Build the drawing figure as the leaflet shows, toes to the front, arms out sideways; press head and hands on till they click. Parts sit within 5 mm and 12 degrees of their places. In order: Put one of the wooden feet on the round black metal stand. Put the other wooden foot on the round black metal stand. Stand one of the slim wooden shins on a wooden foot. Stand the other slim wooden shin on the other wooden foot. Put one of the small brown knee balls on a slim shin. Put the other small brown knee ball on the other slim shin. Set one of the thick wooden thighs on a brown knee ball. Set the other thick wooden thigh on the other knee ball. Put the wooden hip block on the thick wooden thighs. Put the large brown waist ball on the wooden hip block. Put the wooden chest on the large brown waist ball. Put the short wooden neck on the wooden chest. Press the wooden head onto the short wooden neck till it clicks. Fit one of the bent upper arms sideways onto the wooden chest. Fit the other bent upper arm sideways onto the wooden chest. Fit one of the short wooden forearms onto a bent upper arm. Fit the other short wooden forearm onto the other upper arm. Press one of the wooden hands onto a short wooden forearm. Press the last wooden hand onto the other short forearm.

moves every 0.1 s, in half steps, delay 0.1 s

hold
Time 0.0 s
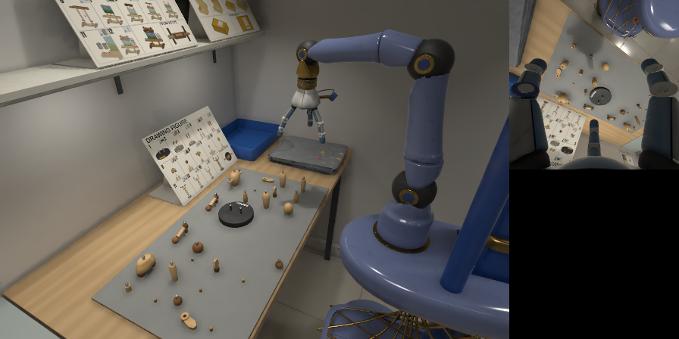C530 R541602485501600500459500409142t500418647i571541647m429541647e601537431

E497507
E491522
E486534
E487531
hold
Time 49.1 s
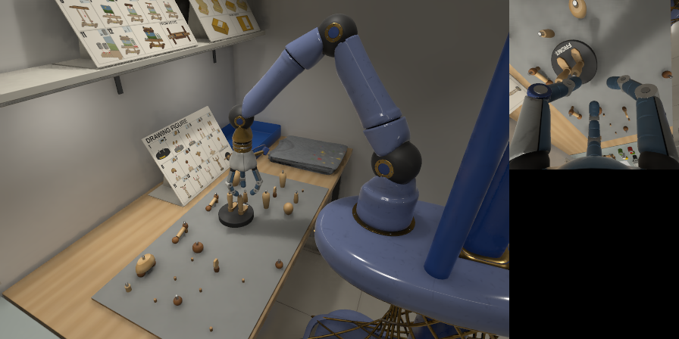C530 R491641455499600500510500401044t500470647i526515646m474515646e550524448

R548538395
R550538394
R550538394
R549538397
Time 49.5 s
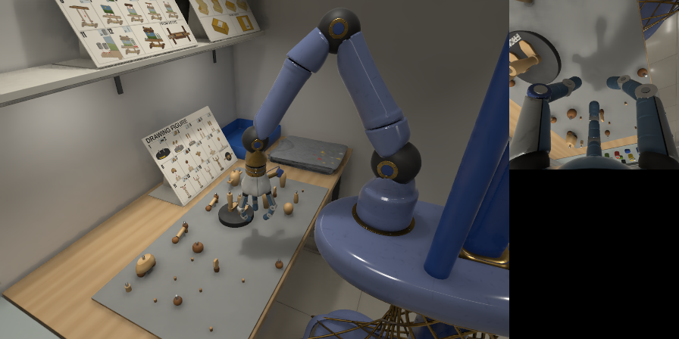C530 R501650433500600500510500401044t500470647i526515646m474515646e548520438

R549540397
R546544400
R542546409
R530542438
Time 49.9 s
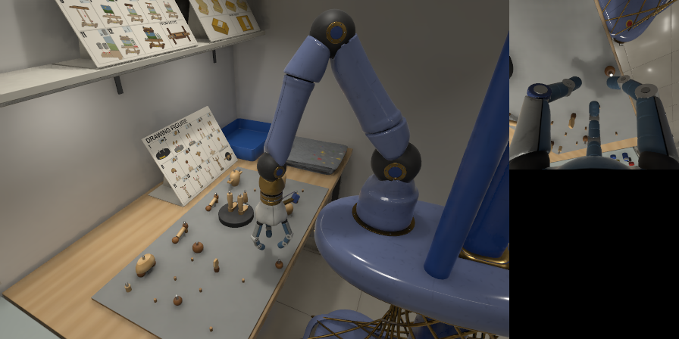C530 R511658412500600500510500401044t500470647i526515646m474515646e542520426

R516532466
R507520487
R503510496
R502504499
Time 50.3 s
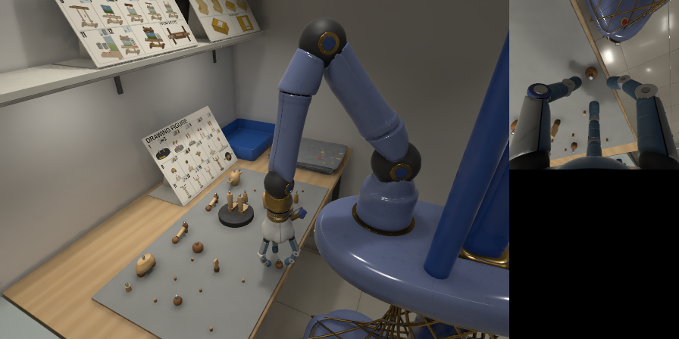C530 R514664405500600500510500401044t500470647i526515646m474515646e535523416

hold
hold
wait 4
R504500507
R507502512
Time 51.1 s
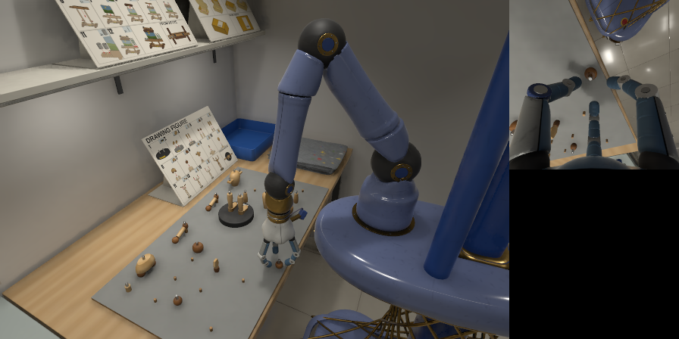C530 R514665405500600500510500401044t500470647i526515646m474515646e535524416

R506506515
R504510512
R504506507
hold
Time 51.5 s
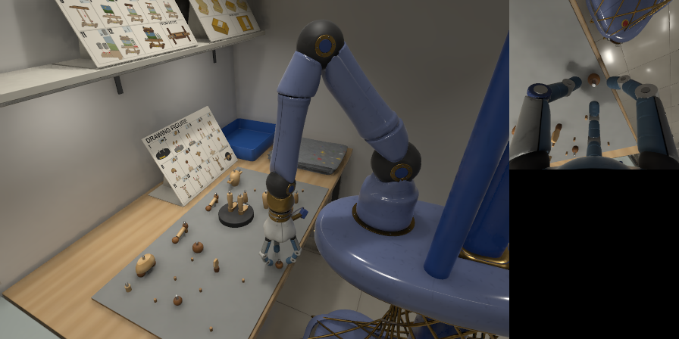C530 R515666408500600500510500401044t500470647i526515646m474515646e534524417

hold
R500500500
R500504500t500503500i498499500m502499500
R500516500t500508500i494496500m507496500
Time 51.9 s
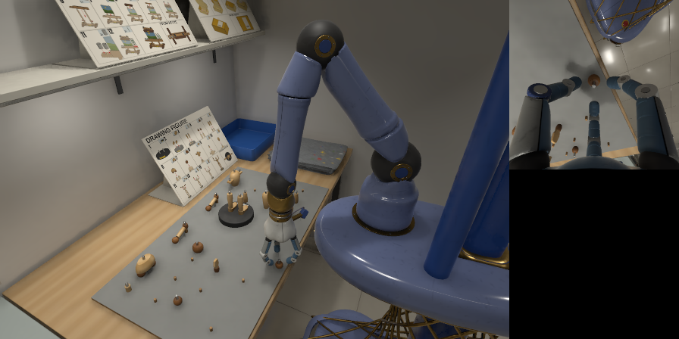C530 R516666408500600500510500401043t500471647i526515646m474515646e534525416

R498530501t500512500i491494500m510494500
R497536499t500512500i490494500m510494500
R500532500t500505500i491495500m506496500
R502522499t500504500i496498500m504498500
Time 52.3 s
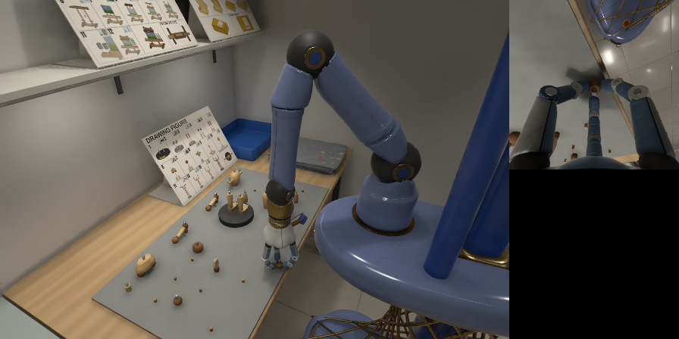C530 R516672408500600500510500401021t500483647i517510647m484510647e529528413

R500514500t500503499i498499499m502499499
Rt500506497i494497496m507496496
Rt500510496i489493494m512493494
Rt500511495i486491493m514492493
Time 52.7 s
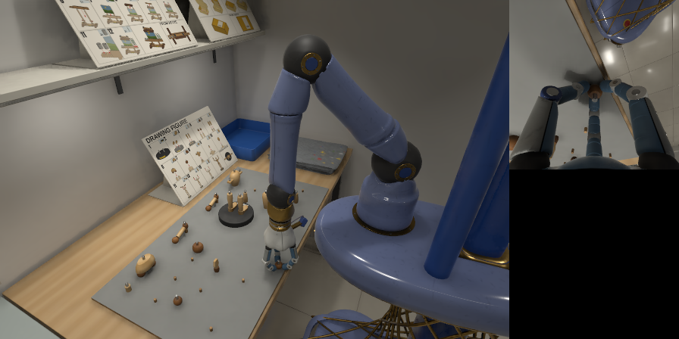C530 R516674408500600500510500401018t500484646i515509646m485509646e527530410

Ri487492493m513492493
hold
hold
R501492497
R500476500
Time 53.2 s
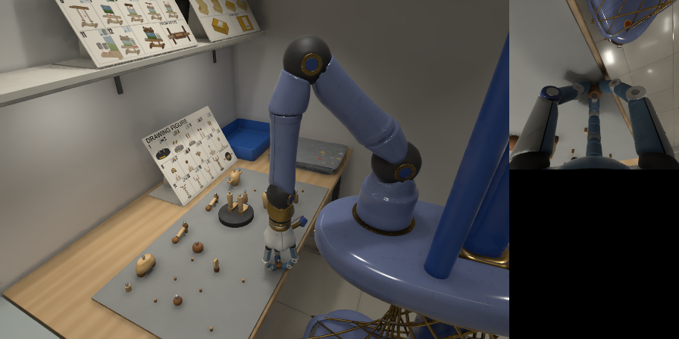C530 R516673408500600500510500401017t500484646i515508646m485508646e527530410

R496456509t500508496i489494495m511494495
R489444522t500507497i492496496m509495496
R473440551i491495496
R459440581t500508497i489494495m511494495
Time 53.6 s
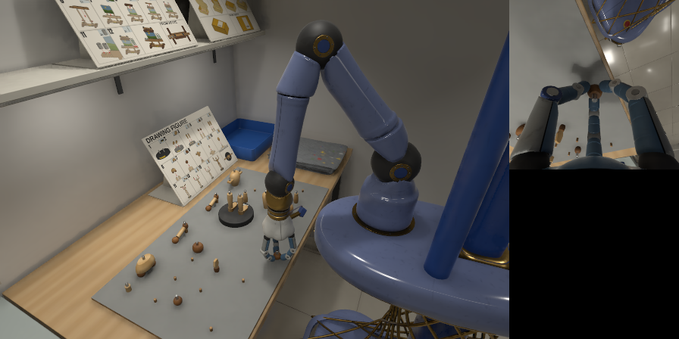C530 R514665411500600500510500401018t500484646i515509646m485509646e534525418

R449444600t500510496i488493494m513493494
R447448604500500500500t500510495i487493493m513493493
R445452605
R446454606
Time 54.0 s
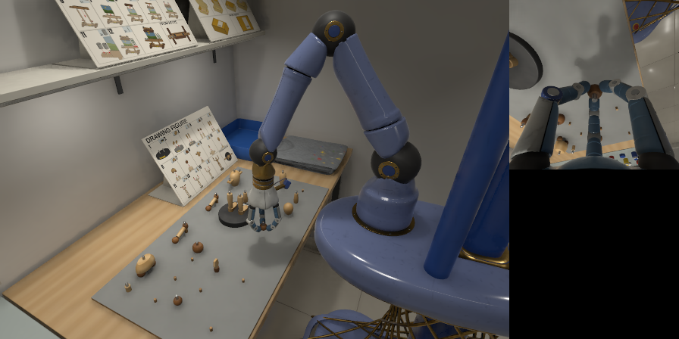C530 R504653431500600500510500401017t500485646i515509646m485509646e545521437

R446456606
R446456606
R447462604
R450472597503500501500
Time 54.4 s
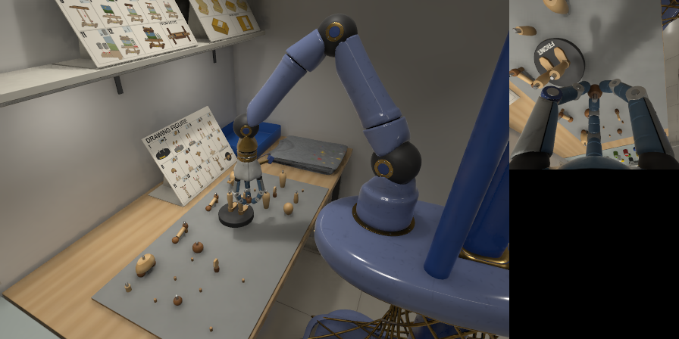C530 R491643456500600500511500401017t500485646i515509646m485509646e550525450

R464494569
R480514538
R491516516
R497508506t500506497i492495496m509495495
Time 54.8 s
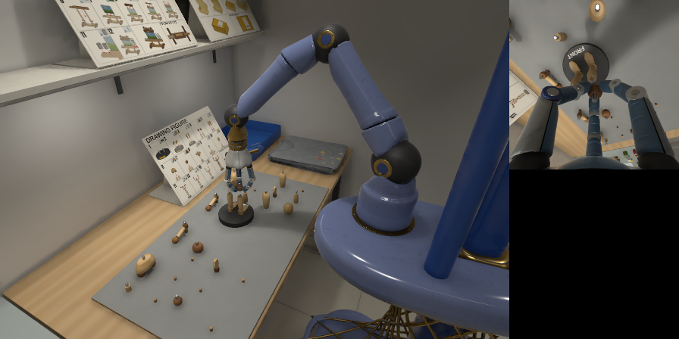C530 R486644466500600500511500401017t500485646i515509646m485509646e548529455

hold
hold
R500500500
hold
hold
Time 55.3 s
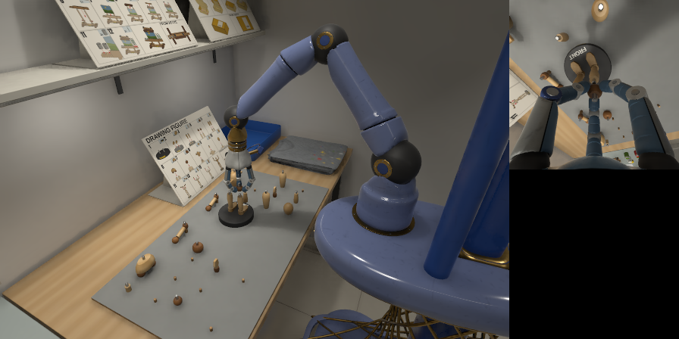C530 R485644466500600501511501401018t500484646i515509646m485509646e548529455

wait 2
R500502500
R500508500
R501510502
R501510502
R501510502
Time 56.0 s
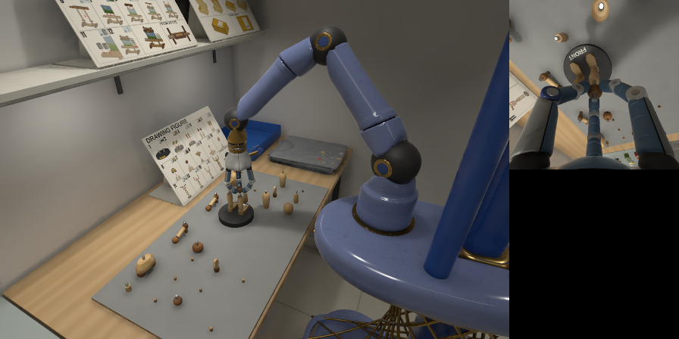C530 R486646466500600501511501401018t500484646i515509646m485509646e547530455

R501510502
R501508502
R500508500
R500508500
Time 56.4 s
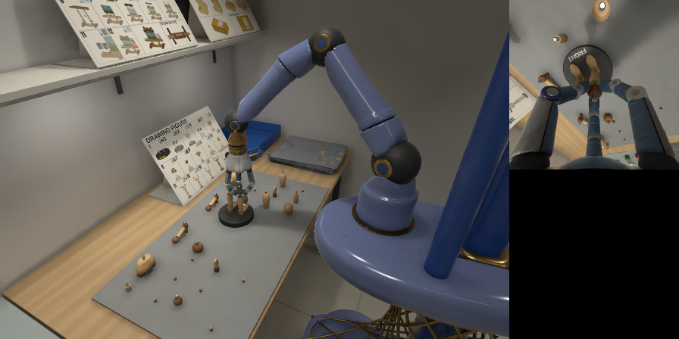C530 R486648467500600501511501401018t500484646i515509646m485509646e546531456

R500508500
R500510500
R500510500
R500510500
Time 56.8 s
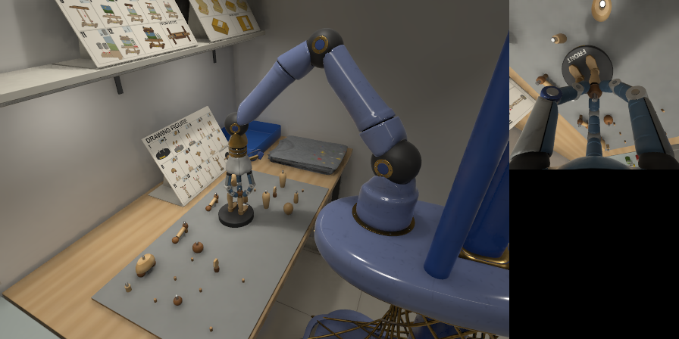C530 R486650467500600501510501401018t500484646i515509646m485509646e545532457

R500510500
R500508500
Rt500508497i490495496m510495496
R500500500t500509496i488494494m512494494
hold
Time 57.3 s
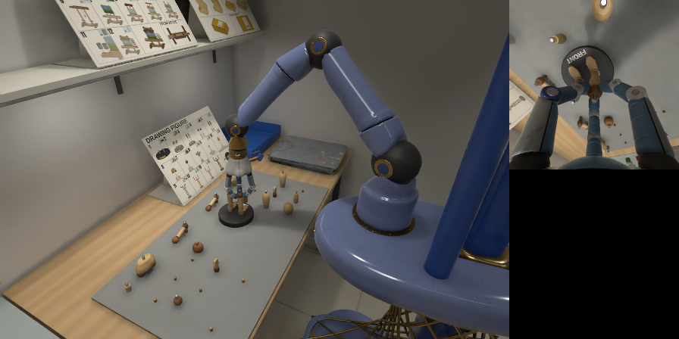C530 R486651467500600501511501401018t500484646i515509646m485509646e545533457

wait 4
R500498500t500505498i493497497m507497497
Rt500501500i499500500m501500500
R500498500t500499500i501500500m499500500
R500496500t500498500i501500500m499501500
R500494500t500498499i502501499m499501499
